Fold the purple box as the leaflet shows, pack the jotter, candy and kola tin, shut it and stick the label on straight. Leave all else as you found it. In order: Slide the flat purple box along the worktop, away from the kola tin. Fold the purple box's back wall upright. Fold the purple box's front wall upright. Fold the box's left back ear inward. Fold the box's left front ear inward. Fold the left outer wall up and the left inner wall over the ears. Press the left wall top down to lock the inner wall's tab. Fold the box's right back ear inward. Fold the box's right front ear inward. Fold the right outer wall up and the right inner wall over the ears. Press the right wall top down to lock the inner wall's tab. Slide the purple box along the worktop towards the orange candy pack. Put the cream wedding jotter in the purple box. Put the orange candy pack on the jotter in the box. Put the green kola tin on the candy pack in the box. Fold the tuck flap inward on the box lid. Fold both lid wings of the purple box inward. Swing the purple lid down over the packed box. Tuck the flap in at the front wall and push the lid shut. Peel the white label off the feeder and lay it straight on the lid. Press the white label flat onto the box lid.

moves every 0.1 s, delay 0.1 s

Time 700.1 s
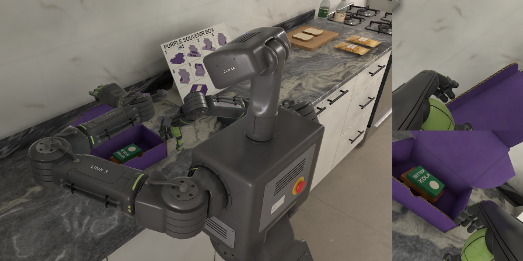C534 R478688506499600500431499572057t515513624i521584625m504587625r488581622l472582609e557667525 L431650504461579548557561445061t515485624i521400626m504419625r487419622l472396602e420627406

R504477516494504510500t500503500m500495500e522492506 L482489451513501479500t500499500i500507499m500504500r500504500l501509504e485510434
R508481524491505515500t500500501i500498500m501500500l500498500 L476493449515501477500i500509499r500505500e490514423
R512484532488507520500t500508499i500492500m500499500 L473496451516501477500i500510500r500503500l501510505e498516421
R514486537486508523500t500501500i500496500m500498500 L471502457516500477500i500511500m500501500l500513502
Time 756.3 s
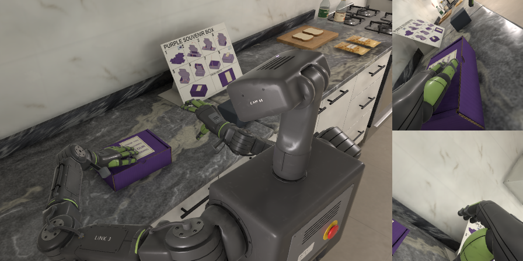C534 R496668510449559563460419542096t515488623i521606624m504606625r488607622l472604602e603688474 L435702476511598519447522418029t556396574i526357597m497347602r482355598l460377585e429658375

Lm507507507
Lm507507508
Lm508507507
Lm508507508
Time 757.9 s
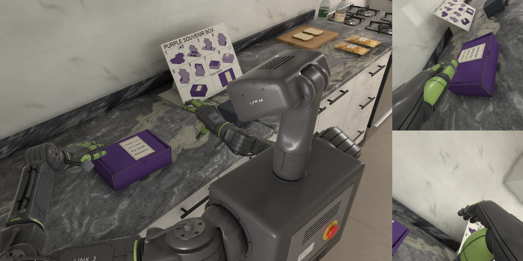C534 R496668510449559563460419542096t515488623i521606624m504606625r488607622l472604602e603688474 L417678452504598520481520404029t556396574i526357597m505347602r482355598l460377585e421645346

L479481477500487500500
L491490489500494500500
L499497498
hold
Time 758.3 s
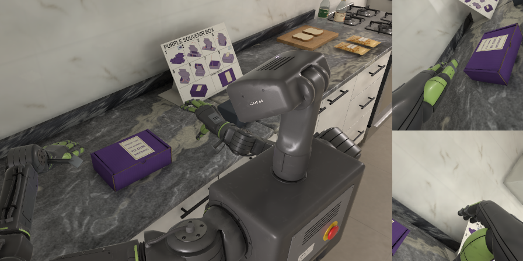C534 R496668509449558563460419542096t515488623i521606624m504606625r488607622l472604602e603688474 L408671443500598520500520402029t556396574i526357597m505347602r482355598l460377585e422641337

hold
hold
hold
hold
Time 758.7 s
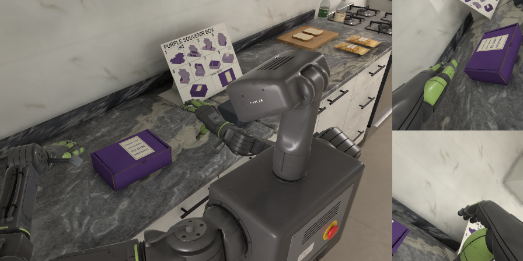C534 R496668510449559563460419542096t515488623i521606624m504606625r488607622l472604602e603688474 L408671443500598520500520402029t556396574i526357597m505347602r482355598l460377585e421641337

hold
hold
hold
hold
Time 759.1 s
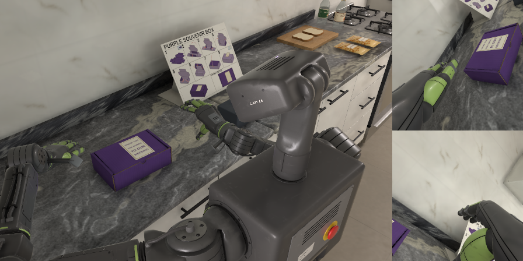C534 R496668510449559563460419542096t515488623i521606624m504606625r488607622l472604602e603688474 L408671443500598520500520402029t556396574i526357597m505347602r482355598l460377585e421641337

hold
hold
hold
hold
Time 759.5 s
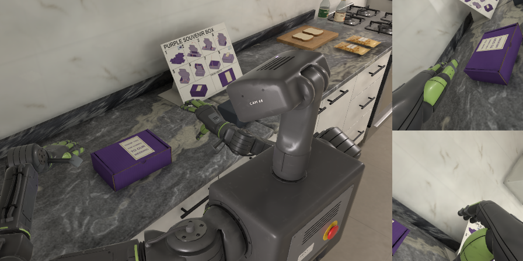C534 R496668510449559563460419542096t515488623i521606624m504606625r488607622l472604602e603688474 L408671443500598520500520402029t556396574i526357597m505347602r482355598l460377585e421641337

done
